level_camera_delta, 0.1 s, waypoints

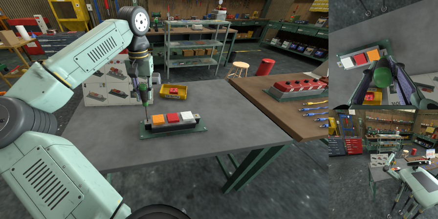R -81 286 430, 2 100 -1, -99 2 13, 28. Base. Head -7 40. Camera 495, 0 64 76, 100 0 0

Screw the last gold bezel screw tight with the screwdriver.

R501487500500494500494 B500500500
